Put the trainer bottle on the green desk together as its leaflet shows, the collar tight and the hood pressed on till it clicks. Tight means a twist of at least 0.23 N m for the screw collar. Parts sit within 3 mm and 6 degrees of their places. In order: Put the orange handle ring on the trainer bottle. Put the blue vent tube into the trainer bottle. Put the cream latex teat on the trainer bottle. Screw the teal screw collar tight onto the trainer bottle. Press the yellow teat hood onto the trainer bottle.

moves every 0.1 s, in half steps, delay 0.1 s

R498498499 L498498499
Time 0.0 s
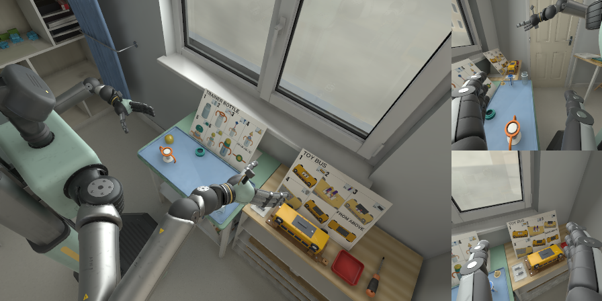C553 R546669349584530546548498412126t500425645i523574647m500574647r477574647e451655248 L417712450576510435435511425126t500576645i523426647m500426647r477426647e296724464

Li500498499r500498499
Li500490495r500490495
Li500486493r500486493
Li500480489r500480489
Li500485491r500485491
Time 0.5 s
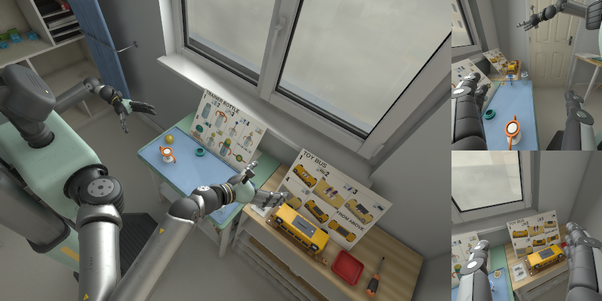C553 R546669349584530546548498412126t500425645i523574647m500574647r477574647e451655248 L417712450576510435434511425126t500576645i523412640m500426647r477412640e296724464

Li500487491r500487491
Li500492493r500492493
Li500494495r500494495
hold
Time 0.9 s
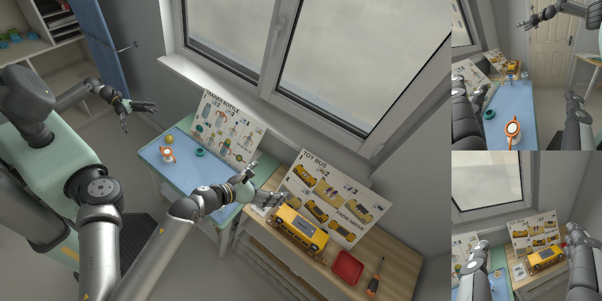C553 R546669349584530546548498412126t500425645i523574647m500574647r477574647e451655248 L417712450576510435434511425126t500576645i523399630m500426647r477399630e296724464

L502508501t500496500m500504500
L508520501501500503500t500493500m500508500
L516536504505498508500t500490500m500510500
L523554507510494519500t500489500m500510500
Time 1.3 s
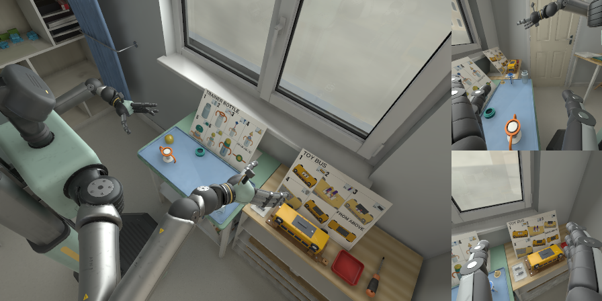C553 R546669349584530546548498412126t500425645i523574647m500574647r477574647e451655248 L419716450575513436434511425117t500569645i523397629m500434647r477397629e298725465

L529566509516492525500t500491500m500510500
L533574508518492530500t500492500m500510500
L533576508518492530500t500494500m500511500
L533576508518492530500t500494499m500504500
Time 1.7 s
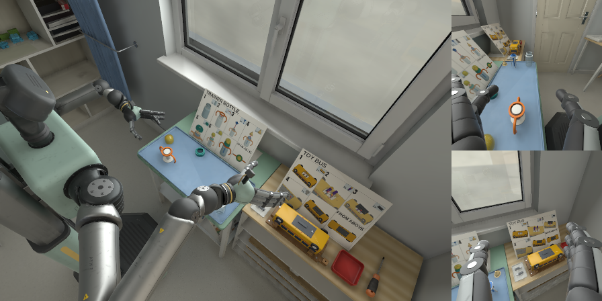C553 R546669349584530546548498412126t500425645i523574647m500574647r477574647e451655248 L426733452573537443437506423094t500559646i523397629m500447647r477397629e305724470

L535574505518492530500t500494499m500504500
L535574503518490530500t500495500m500500499
L533574498518490530500i500502501m500514500r500502501
L530568494517492528500t500502500i500501500m500501500r500501500e555496519
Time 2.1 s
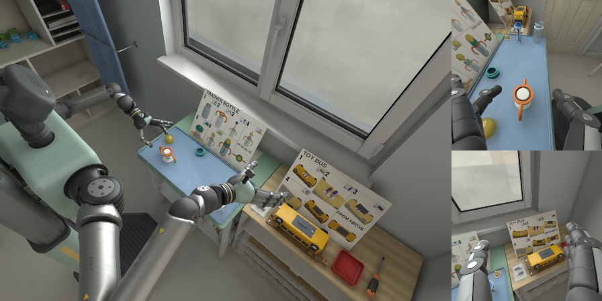C553 R546669349584530546548498412126t500425645i523574647m500574647r477574647e451655248 L434750453566559453441502420084t500554645i523398630m500452646r477398630e317725473

L524558494511494521500t500499499i500499499m500499500r500499499e542492518
L515540493507496511500t500498500i500498499m500501500r500498499e526500505
L507522494t500496500m500498500
L501508496t500497500
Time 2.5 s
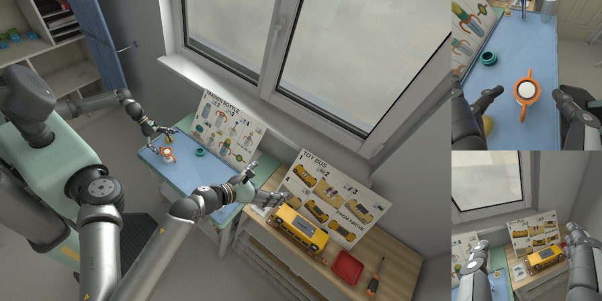C553 R546669349584530546548498412126t500425645i523574647m500574647r477574647e451655248 L438760452560568459443501418081t500553645i523397628m500454647r477397628e323725475

hold
hold
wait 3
L496496500
hold
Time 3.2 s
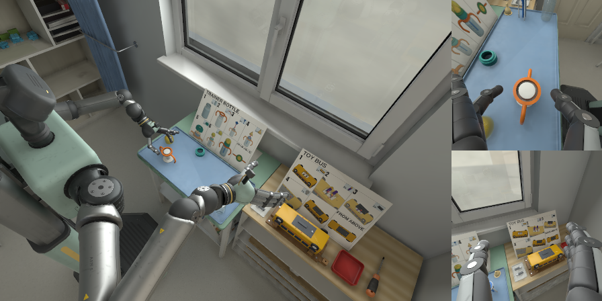C553 R546669349584530546548498412126t500425645i523574647m500574647r477574647e451655248 L438761452560568459443501418081t500551645i523398630m500451647r477398630e323725475

hold
L499500497
L502506494t500497500m500503500
L507516492t500496500m500505500
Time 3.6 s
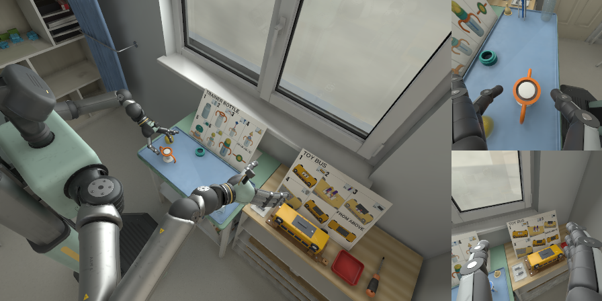C553 R546669349584530546548498412126t500425645i523574647m500574647r477574647e451655248 L438761452560568459443501418081t500550645i523398630m500452647r477398630e323725475

L507524492500502500500t500496500
L507530494t500497500m500505500
L504526495m500504500
L499518497t500498500
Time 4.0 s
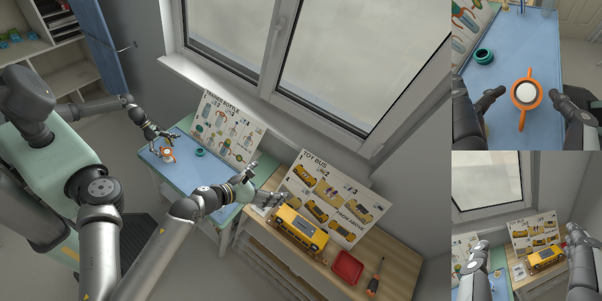C553 R546669349584530546548498412126t500425645i523574647m500574647r477574647e451655248 L440767450560568458442501418071t500547645i523398630m500458647r477398630e325728473

Lt500497500
Lt500497500
Lt500499500m500504500
Lt500493500i500501501m500512499r500501501
Lt500497500i500499499m500501500r500499499
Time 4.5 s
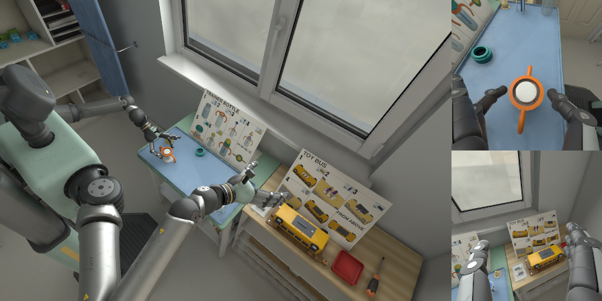C553 R546669349584530546548498412126t500425645i523574647m500574647r477574647e451655248 L440768450560568458442501418066t500544645i523398630m500461647r477398630e325728473

Lt500495500m500502500
Lt500495500m500502500
Lm500505500
Lt500495500m500505500
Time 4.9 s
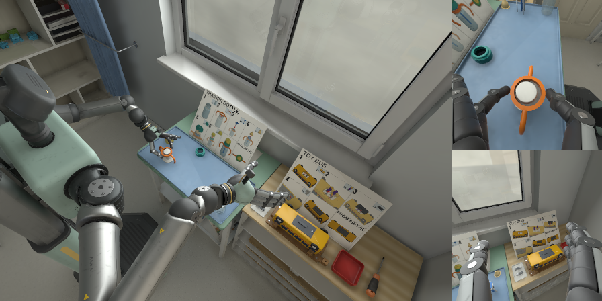C553 R546669349584530546548498412126t500425645i523574647m500574647r477574647e451655248 L440768450560568458442501418056t500539645i523399631m500465647r477399631e325728473

Lt500496499i500499499m500507499r500499499
Lt500490498i500502502m500516496r500502502
Lt500484497i500505504m500524494r500505504
Li500507506r500507506
Lt500483497i500507505m500524494r500507505
Li500506505r500506505
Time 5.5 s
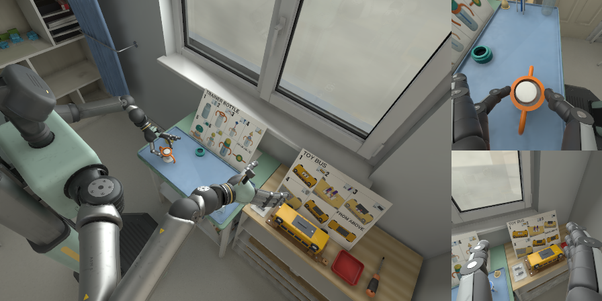C553 R546669349584530546548498412126t500425645i523574647m500574647r477574647e451655248 L440768450560568458442501418052t500537645i523405635m500467646r477405635e325728473

Li500506504r500506504
Li500506504r500506504
hold
R496492499 L498494499i500504502r500504502
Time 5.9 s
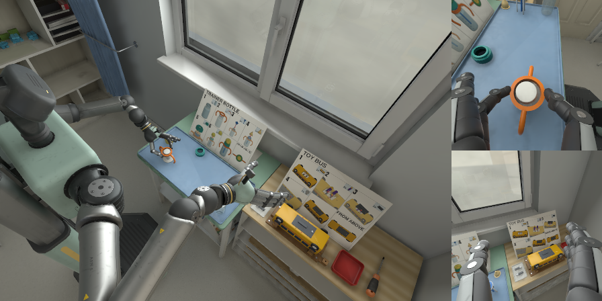C553 R546669349584530546548498412126t500425645i523574647m500574647r477574647e451655248 L440768450560568458442501418052t500537645i523412640m500467646r477412640e325728473

R496482499e502484501 L498484499e502484501
R496472499e502470501 L497472501i500503501r500503501e500470500
R496462499e502462501 L497462501i500504502r500504502e500460500
R496452500e504458501 L498454499i500505502r500505502e502458501
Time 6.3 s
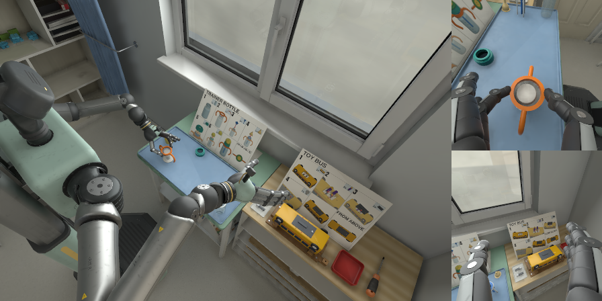C553 R546664349584530546548498412126t500425645i523574647m500574647r477574647e451650248 L440764450560568458442501418052t500537645i523416642m500467646r477416642e325722473

R497444501e506454502 L498444499e503454503
R498448499e504456501 L498448499i500504502r500504502e501456503
R498454499e502458501 L498456499e502458501
R496458500e502460501 L498460499e500460500
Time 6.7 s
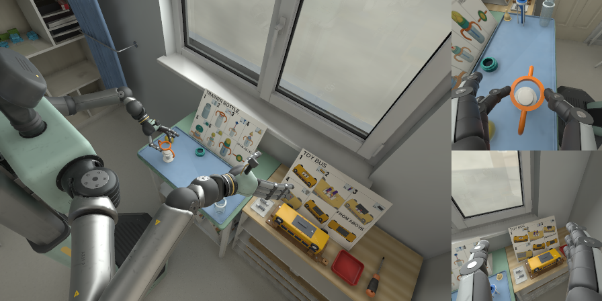C553 R546653349584530546548498412126t500425645i523574647m500574647r477574647e451640248 L440753450560568458442501418052t500537645i523421645m500467646r477421645e325713473

R496458500e502460501 L498458499e500460500
R496460499e502460501 L497460501e500460500
R498458499e502458501 L497458501e500458500
R498456499e502458501 L496458499e500458500
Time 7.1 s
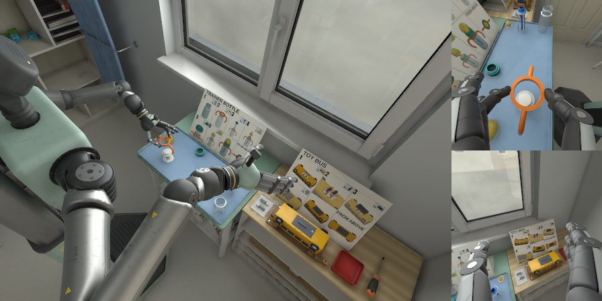C553 R546645349584530546548498412126t500425645i523574647m500574647r477574647e451631248 L440744450560568458442501418052t500537645i523422645m500467646r477422645e325704473

R496454500e502458501 L496456499e500458500
R496456500e502460501 L498458499e502460501
R496460499e502460501 L498460499e502462501
R498462499e502462501 L498462499e503462499
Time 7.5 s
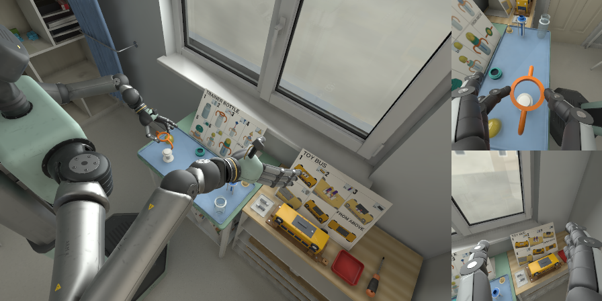C553 R546635349584530546548498412126t500425645i523574647m500574647r477574647e451622248 L440735450560568458442501418052t500537645i523422645m500467646r477422645e325695473

R496458500e502460501 L498458499e501460498
R496454500e502458501 L498454499e502456501
R496456499e502458501 L496456499e500458500
R496456499e502458501 L497458501e500458500
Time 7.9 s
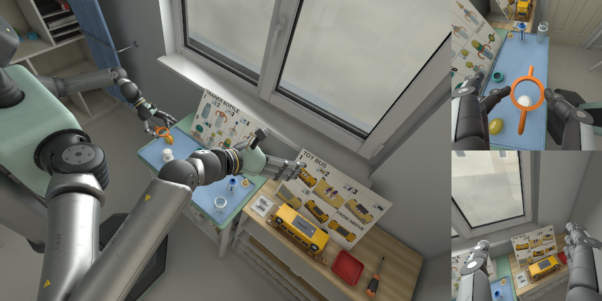C553 R546626349584530546548498412126t500425645i523574647m500574647r477574647e451613248 L440726450560568458442501418052t500537645i523422645m500467646r477422645e325685473

R496460499e502458501 L497462501e501460498
R497470501e500462500 L498470499e500464496
R497480501e500476500 L498482499e499476497
hold
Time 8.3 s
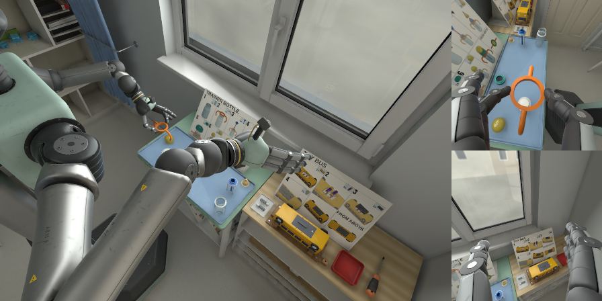C553 R546619349584530546548498412126t500425645i523574647m500574647r477574647e451605248 L440718450560568458442501419052t500537645i523422645m500467646r477422645e325678473

R496496499
hold
hold
hold
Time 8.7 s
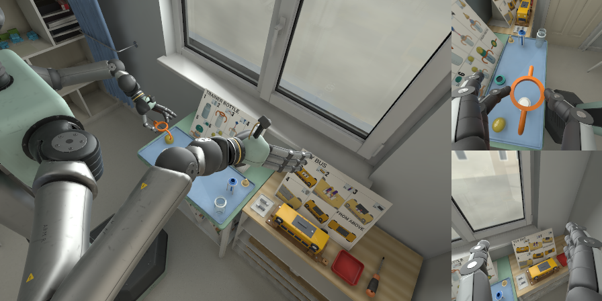C553 R546619349584530546548498412126t500425645i523574647m500574647r477574647e451605248 L440718450560568458442501418052t500537645i523422645m500467646r477422645e325678473

B501496500
B504487500
B507475500
B510463500
L507498492 B513453499
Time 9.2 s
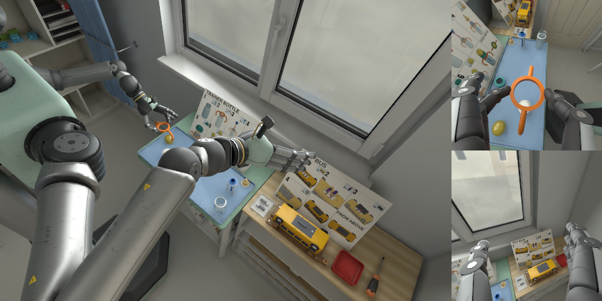C553 R551618346584529545548498412126t500425645i523574647m500574647r477574647e460605244 L446718448560568458442501418052t500537645i523422645m500467646r477422645e334678468

B515446499
B516443499
B516443500
B515445500
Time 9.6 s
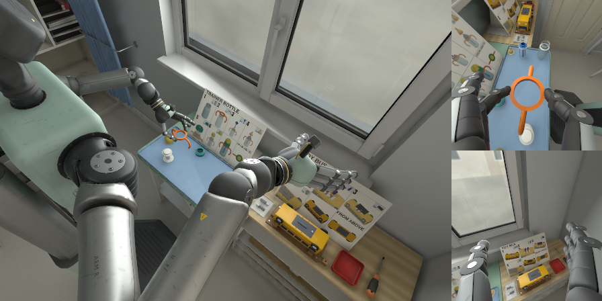C553 R576619333584530545548498412126t500425645i523574647m500574647r477574647e483605232 L470718435560568458442501419052t500537645i523422645m500467646r477422645e357678457

B513452500
B511460499
B508471499
B504483500
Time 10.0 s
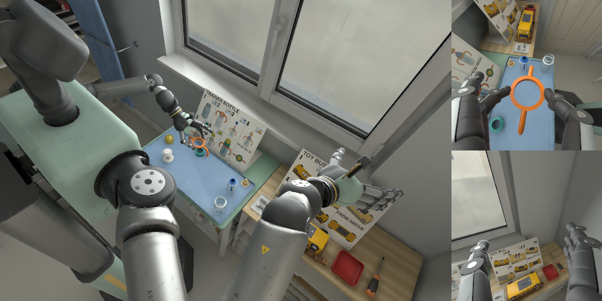C553 R594619324584530545548499412126t500425645i523574647m500574647r477574647e499605223 L488718425560569458442501419052t500537645i523422645m500467646r477422645e373678448

hold
hold
hold
hold
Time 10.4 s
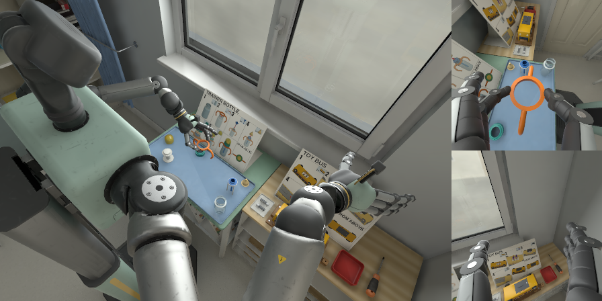C553 R595618323584529545548498412126t500425645i523574647m500574647r477574647e500605223 L489718425560568458442501419052t500537645i523422645m500467646r477422645e374678447

hold
hold
hold
L496498500
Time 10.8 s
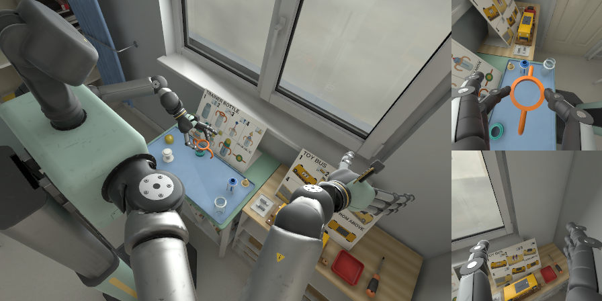C553 R596619323584530545548498412126t500425645i523574647m500574647r477574647e500605223 L490718424560568458442501419052t500537645i523422645m500467646r477422645e375678447

hold
hold
L501504492
L507508481
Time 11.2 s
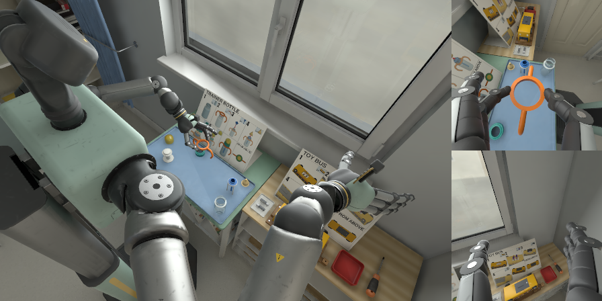C553 R596619323584530545548498412126t500425645i523574647m500574647r477574647e500605223 L490718425560568458442501419052t500537645i523422645m500467646r477422645e375678447

L511516470
L516524459500498500500
L518532447500486500500
L520534441501474498500
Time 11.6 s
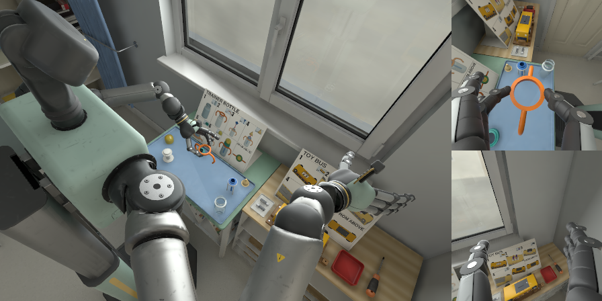C553 R596619323584530545548498412126t500425645i523574647m500574647r477574647e500605223 L493723417560568459443501418052t500537645i523422645m500467646r477422645e377683443

L520534437501468498500
L519532443501466498500
L519532445500466500500
L519532443500464500500
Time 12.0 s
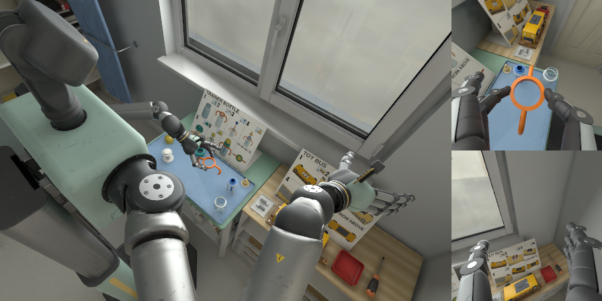C553 R596619323584530545548498412126t500425645i523574647m500574647r477574647e500605223 L499731404569568475464501407052t500537645i523422645m500467646r477422645e375693429

L521530446501464498500
L519530445501464498500e494536421
L518530447501464498500e504528429
L519532445501464498500e517526432
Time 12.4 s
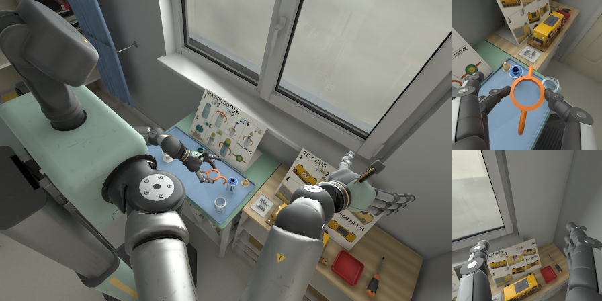C553 R596619323584530545548498412126t500425645i523574647m500574647r477574647e500605223 L504738393573568493490501401052t500537645i523422645m500467646r477422645e374701412

L519532445501464498500e534522438
L519534443502466501500
L521538444502474501500
L521542446503482499500
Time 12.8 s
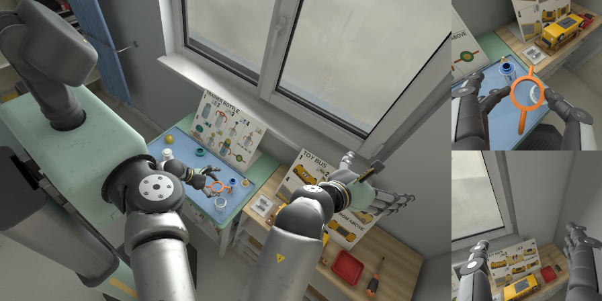C553 R596619323584530545548498412126t500425645i523574647m500574647r477574647e501605223 L509746380572569511514500401052t500537645i523422645m500467646r477422645e383705399

L513538464
L504528484
L499516497
L498504499
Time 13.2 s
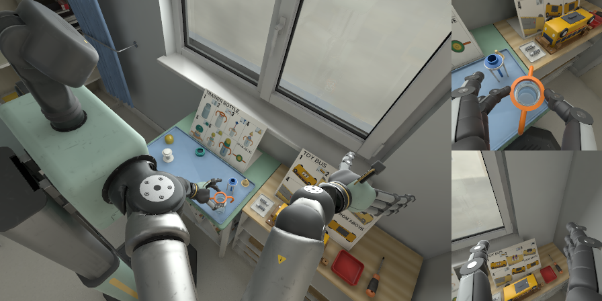C553 R596619323584530545548498412126t500425645i523574647m500574647r477574647e501605223 L511753374571568516520501402052t500537645i523422645m500467646r477422645e387706393

hold
L498498499
hold
L500500500500496500500
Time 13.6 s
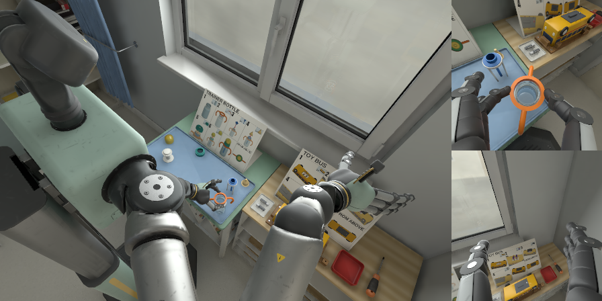C553 R596619323584530545548498412126t500425645i523574647m500574647r477574647e501605223 L511754374572568516520501402052t500537645i523422645m500467646r477422645e387706393

L503504499500494500500e512500496
L501508498
L499508502
L497508501
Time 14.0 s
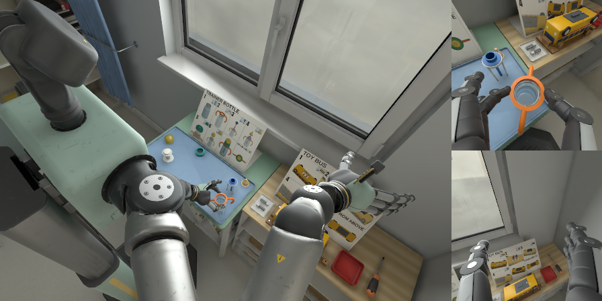C553 R596619323584530545548498412126t500425645i523574647m500574647r477574647e501605223 L512755374571568518523502403052t500537645i523422645m500467646r477422645e389706392

L498508499
L498508499
L498508499
L498508499
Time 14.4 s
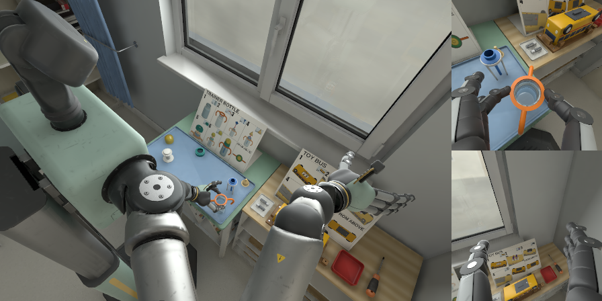C553 R596619323584530545548498412126t500425645i523574647m500574647r477574647e501605223 L512757374571568518523501403052t500537645i523422645m500467646r477422645e389706392

L498508499
L497508501
L496508500
L496508500
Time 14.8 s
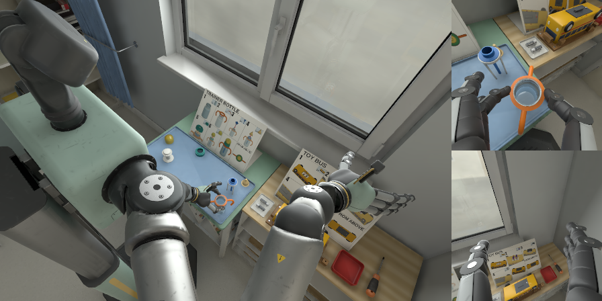C553 R596619323584530545548498412126t500425645i523574647m500574647r477574647e501605223 L512759374571568517523502403052t500537645i523422645m500467646r477422645e389706391

L498508499
hold
L498500499
hold
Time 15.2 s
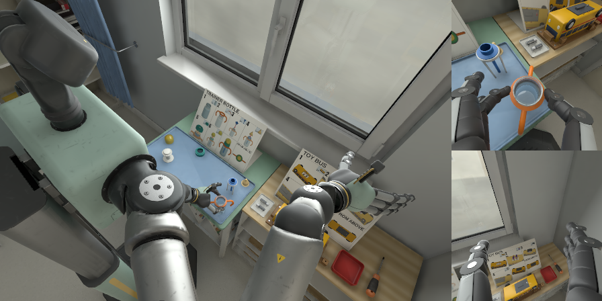C553 R596619323584530545548498412126t500425645i523574647m500574647r477574647e501605223 L512761374571568517523501403056t500539645i523422645m500465647r477422645e389706391

hold
Lt500492499m500513498
Lt500499500m500501500
Lt500501500m500499500
hold
Lt500501500
Lt500501500m500499500
Lt500505500i500498499m500495500r500498499
Lt500510500i500487493m500490500r500487493
L496490500t500508500i500484491m500492500r500484491
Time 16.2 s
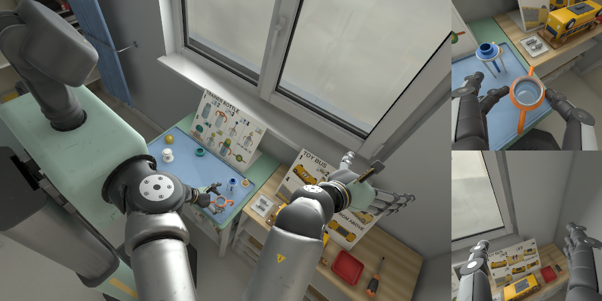C553 R596619323584530545548498412126t500425645i523574647m500574647r477574647e501605223 L512761374571568517523501403064t500542645i523419644m500460647r477419644e389706391

L494476500t500503500i500485491m500496500r500485491
L489454500i500488491r500488491e493500512
L488428504501504498500i500491493r500491493e489498524
L493420525501510496500i500494494r500494494e481494540
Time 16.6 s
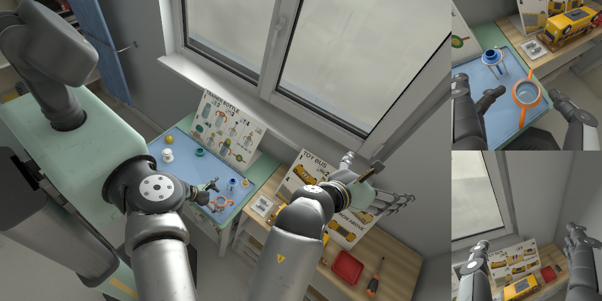C553 R596619323584530545548498412126t500425645i523574647m500574647r477574647e501605223 L510751374572568517521502402072t500546645i523402633m500456647r477402633e387706394

L504428553500520494500e474490557
L520452578501526492500i500499499r500499499e475488565
L533484594501528492500e489486562
L541512590501526492500i500497498r500497498e509484555
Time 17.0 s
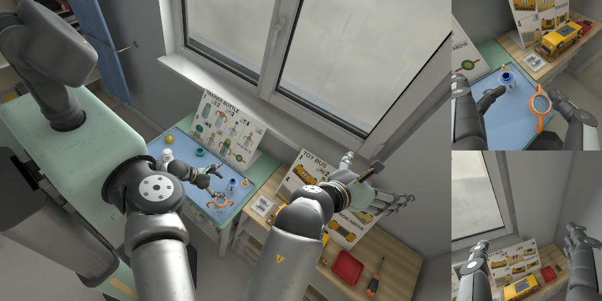C553 R596619323584530545548498412126t500425645i523574647m500574647r477574647e501605223 L515741389577564505505502400072t500546645i523401632m500456647r477401632e382704407

L544534575500526494500i500496496r500496496e529484547
L538542551500520496500i500498498r500498498e535488532
L525536524499510497500e529496515
L512524507501504498500
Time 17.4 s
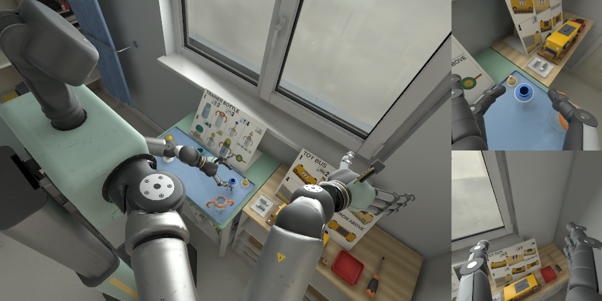C553 R596619323584530545548498412126t500425645i523574647m500574647r477574647e500605223 L523749401579561495491503400072t500546645i523398629m500456647r477398629e388701414

L504510501
hold
hold
hold
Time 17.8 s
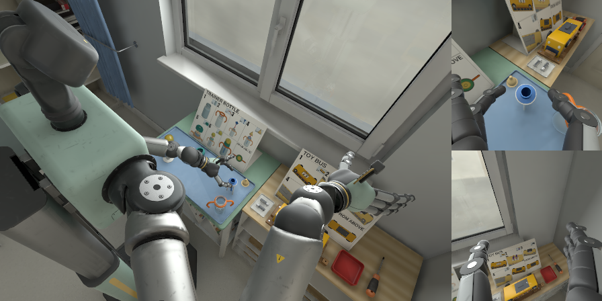C553 R596619323584530545548498412126t500425645i523574647m500574647r477574647e500605223 L524750401579561494490503401072t500546645i523398629m500456647r477398629e389701414

L501502498t500497500m500503500
L504506500t500493500m500507500
L504508500t500490500m500510500
L504510500t500489500m500511500
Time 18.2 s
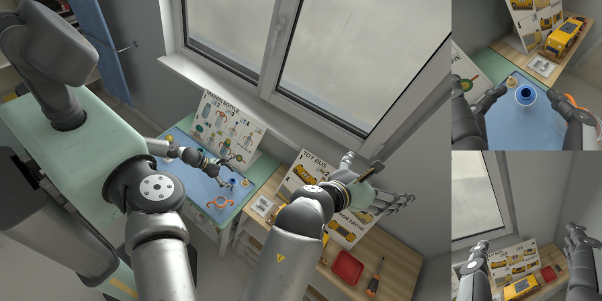C553 R596619323584530545548498412126t500425645i523574647m500574647r477574647e500605223 L525752401579561494490503400061t500540645i523398629m500462647r477398629e391701413

L503510499t500488500m500512500
L503510499t500488500m500512500
L502512501t500498499m500503499
L500512500t500493498i500502502m500510497r500502502
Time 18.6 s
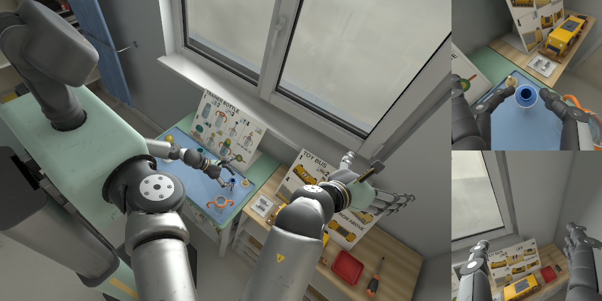C553 R596619323584530545548498412126t500425645i523574647m500574647r477574647e500605223 L526754401579561494490503401037t500529645i523398629m500474647r477398629e392702413

L500510500t500497500i500499500m500503500r500499500
L498512499t500496501
L498510499t500499501m500498501
L498510499t500495499i500501501m500509498r500501501
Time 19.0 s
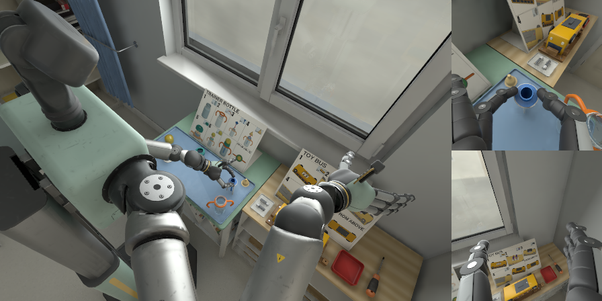C553 R596619323584530545548498412126t500425645i523574647m500574647r477574647e500605223 L526757401579561494490503400031t500526645i523398630m500477646r477398630e393702412

Lt500499500i500499499m500501500r500499499
Lt500496499i500500499m500504499r500500499
L496500500t500500501i500499499m500496501r500499499
Li500498498r500498498
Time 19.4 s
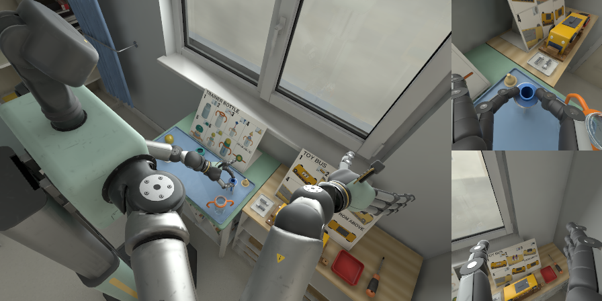C553 R596619323584530545548498412126t500425645i523574647m500574647r477574647e500605223 L526758401579561494490503401026t500524645i523400632m500480646r477400632e393702412

Lt500499500m500497501
Lt500496500
Lt500495500i500498498m500499501r500498498
Lt500495500
Lt500495500
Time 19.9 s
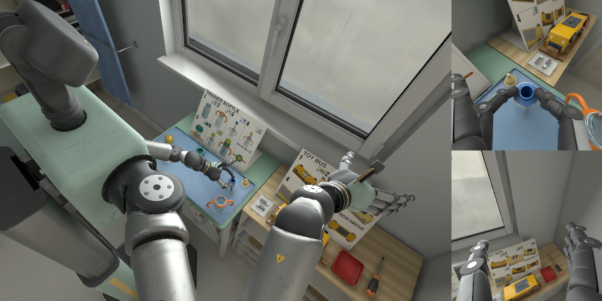C553 R596619323584530545548498412126t500425645i523574647m500574647r477574647e501605223 L526758401579561494490503401025t500521645i523400631m500478646r477400631e393702412

Lt500495498i500498498m500508498r500498498
Lt500490496i500501501m500516494r500501501
Lt500485494i500504503m500523491r500504503
Lt500485494i500506505m500520492r500506505
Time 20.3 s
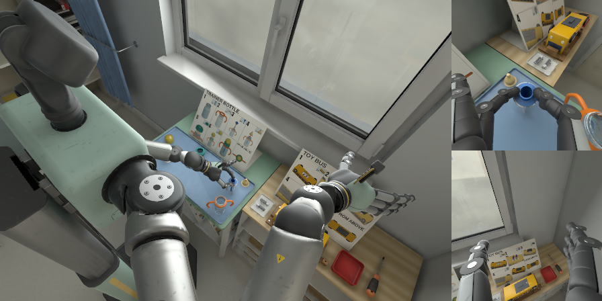C553 R596619323584530545548498412126t500425645i523574647m500574647r477574647e501605223 L526758400579561494490503401020t500520645i523402634m500481646r477402634e393702412

Lt500484493i500507505m500520492r500507505
Lt500484494i500507505r500507505
hold
Li500505503r500505503
